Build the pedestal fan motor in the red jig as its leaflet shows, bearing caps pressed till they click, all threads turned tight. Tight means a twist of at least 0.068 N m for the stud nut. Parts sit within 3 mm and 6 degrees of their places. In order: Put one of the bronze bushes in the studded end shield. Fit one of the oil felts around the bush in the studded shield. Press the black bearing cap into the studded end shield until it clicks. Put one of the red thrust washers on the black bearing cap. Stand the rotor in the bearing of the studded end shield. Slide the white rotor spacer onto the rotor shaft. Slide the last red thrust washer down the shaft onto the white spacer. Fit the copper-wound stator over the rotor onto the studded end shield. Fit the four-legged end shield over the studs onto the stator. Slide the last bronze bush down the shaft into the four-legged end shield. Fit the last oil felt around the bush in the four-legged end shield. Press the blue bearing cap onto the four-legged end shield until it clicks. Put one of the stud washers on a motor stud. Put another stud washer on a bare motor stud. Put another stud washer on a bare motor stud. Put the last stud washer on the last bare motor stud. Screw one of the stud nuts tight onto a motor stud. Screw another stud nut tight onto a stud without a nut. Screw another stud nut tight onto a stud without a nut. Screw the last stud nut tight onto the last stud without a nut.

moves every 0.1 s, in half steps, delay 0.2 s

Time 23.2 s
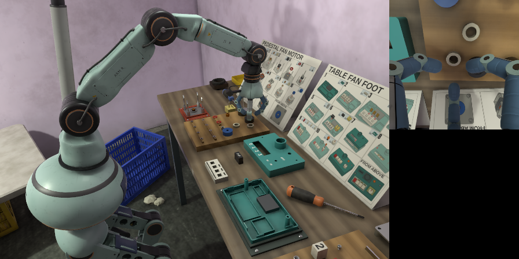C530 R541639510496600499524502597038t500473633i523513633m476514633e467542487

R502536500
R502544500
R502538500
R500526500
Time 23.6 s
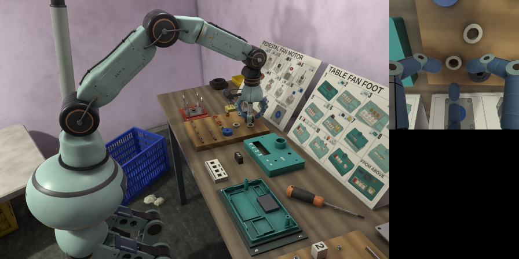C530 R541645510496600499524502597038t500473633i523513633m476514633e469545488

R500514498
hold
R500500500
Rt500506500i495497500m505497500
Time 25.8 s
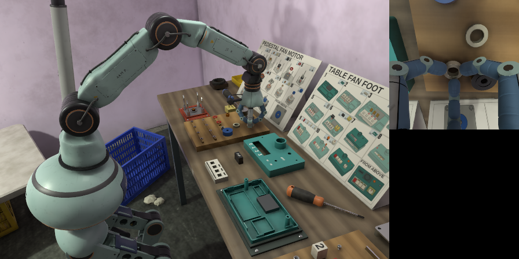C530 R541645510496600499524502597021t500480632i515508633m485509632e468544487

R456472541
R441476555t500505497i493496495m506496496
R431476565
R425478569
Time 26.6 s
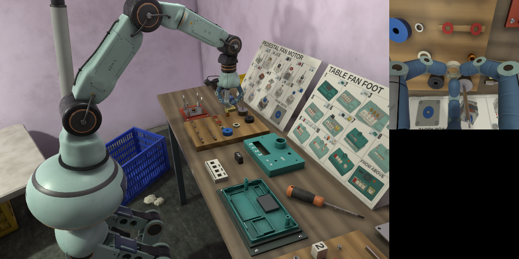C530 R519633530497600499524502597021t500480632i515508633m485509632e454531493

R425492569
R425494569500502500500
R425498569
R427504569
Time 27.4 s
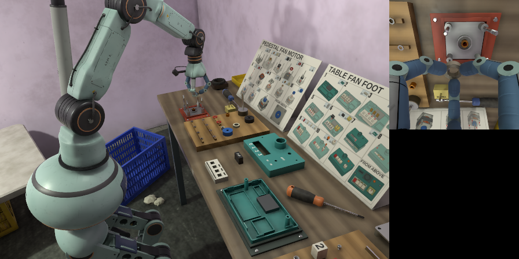C530 R487632560497600499525502597021t500480632i515508633m485509632e441526503

R496566502
R500552500
R502532500
R500516498
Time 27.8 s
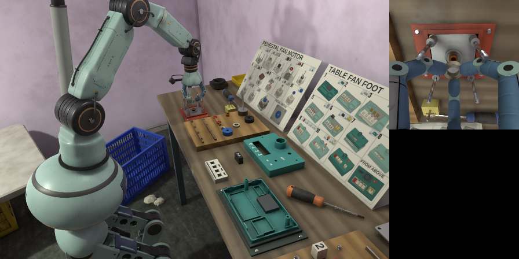C530 R483646564496600499525502597021t500480632i515508633m485509632e443532509

R500506498
hold
hold
hold
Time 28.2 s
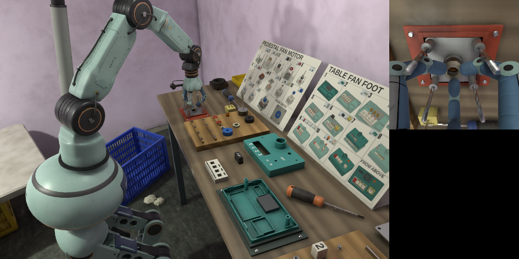C530 R484649563496600499525502597021t500480632i515508633m485509632e444533510

R498502500500498500500
hold
R498506502
R500508502
R500510500
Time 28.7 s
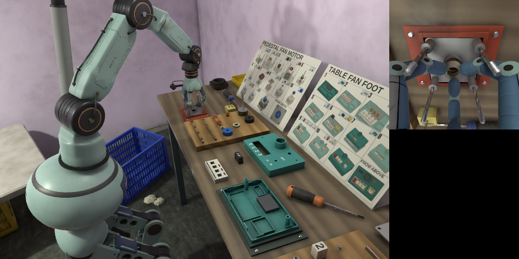C530 R483649564496600499524502597021t500480632i515508633m485509632e444533510

R500510500
R500508500
R500506500
R500506500
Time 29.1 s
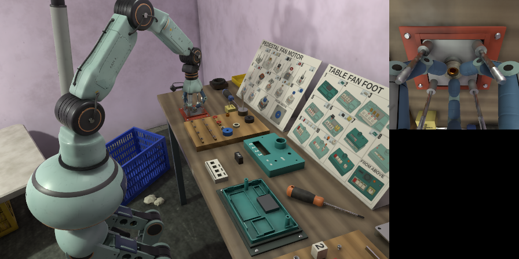C530 R483651564496600499524502597021t500480632i515508633m485509632e445534511

R500506500
R500500500
hold
hold
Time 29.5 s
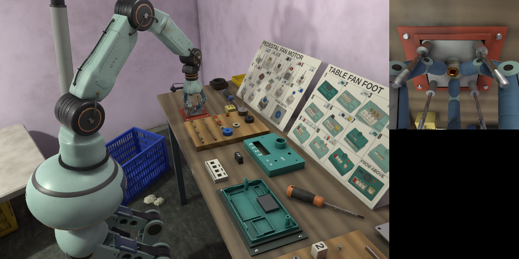C530 R483652564496600499524502597021t500480632i515508633m485509632e445534511

hold
Rm505495497
hold
Rt500504497i494497496m504496497
Rt500502499i498499499m502499499
R500498500t500499500i501500500m499501500
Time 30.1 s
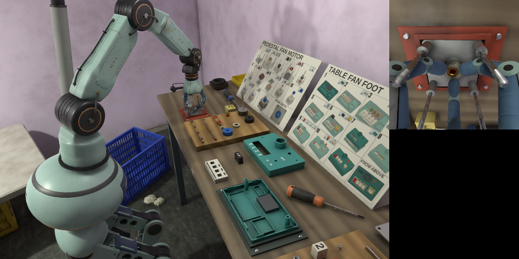C530 R483652564496600499524502597021t500480632i515508632m484509632e445534511

Rt500497500i503502500m497502500
R500496500t500494500i505503500m495503500
R500484500t500497500i505503500
R500468500m497502500
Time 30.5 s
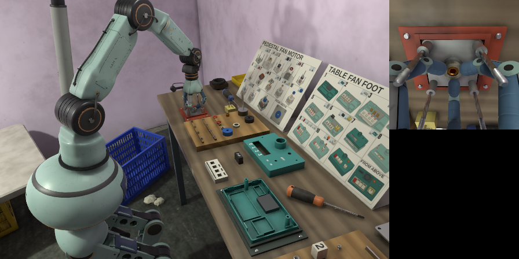C530 R483651564496600499524502597023t500479632i516509632m484509632e445534511

R500448500i502502500
R500432500t500501500i500501500
R504432498
R512446492
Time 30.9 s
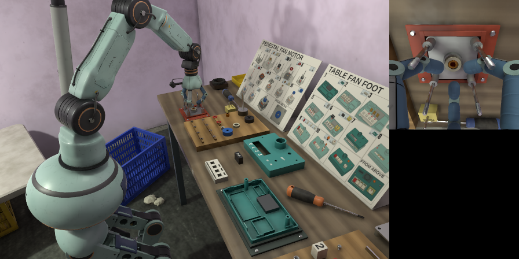C530 R483645564496600499524502597032t500475632i521512632m479512632e443531508

R530460480
R550466465
R569470453
R579474447500500498500
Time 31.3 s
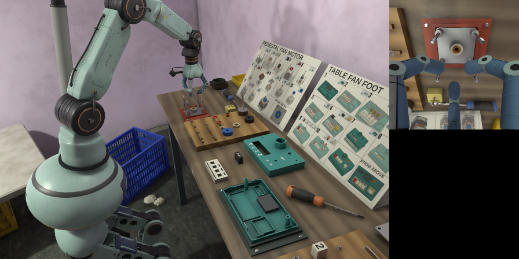C530 R486632562496600499524501597032t500476632i520512632m479512632e441527504

R581478445
R583480443500500498500
R583486443500500498500
R583492445
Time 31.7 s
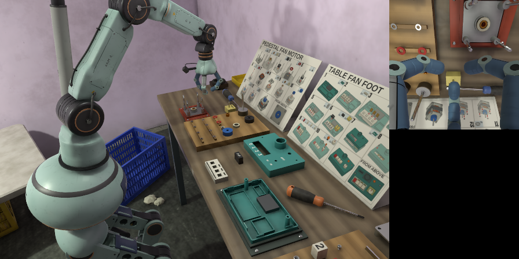C530 R505625549497600500524501597032t500476632i520512632m479512632e447528498

R583496445500500498500
R583502443500500496500
R583510441
R581522445
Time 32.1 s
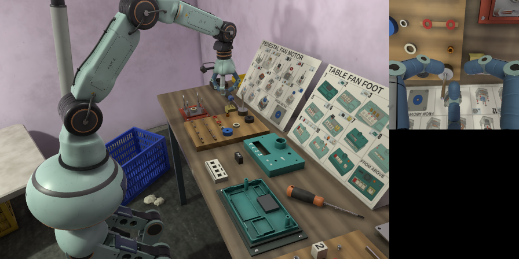C530 R521624538498600500524500597032t500476632i520512632m479512632e453531495

R567540455500500498500
R550552467
R528546480500500496500
R510534492
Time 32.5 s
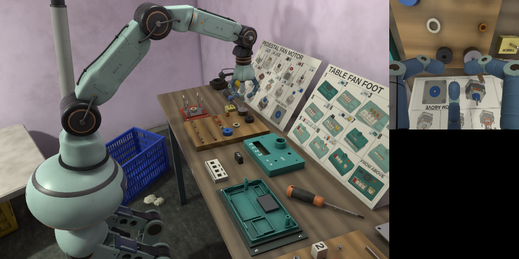C530 R538629526499600500524500597032t500476632i520512632m479512632e463540492

R502520498
hold
hold
hold
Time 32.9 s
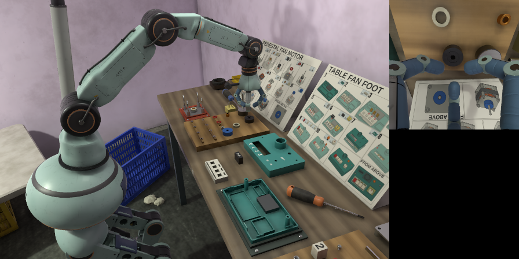C530 R542637523500600500524500597032t500476632i520512632m479512632e466544492

R500510500
R500524498
R500538496
R500542498500502500500
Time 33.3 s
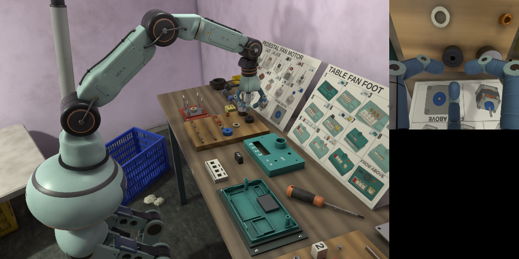C530 R542638523500600500524500597032t500476632i520512632m479512632e466544492

R500538500
R500528500
hold
hold
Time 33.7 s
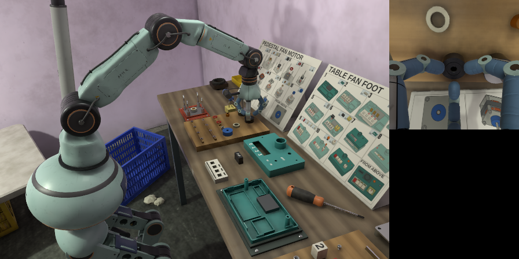C530 R542647523500600500524500597032t500476632i520512632m479512632e469548493

R500502500t500505500i496497500m504498500
hold
hold
Rt500503500i496498500m504498500
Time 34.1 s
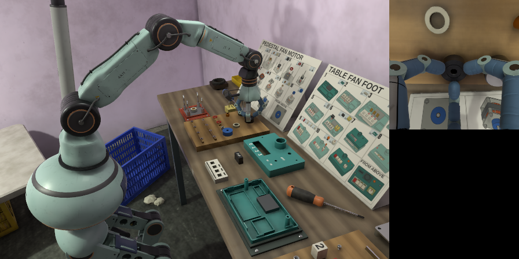C530 R542647523500600500524500597028t500479632i519511632m481511632e469548493

Rt500503500i496498500m504498500
Ri496498500m504498500
Rt500499500i499500500m500499500
R500502500t500501499i497498498m503498498
Rt500502498i495497497m504497497
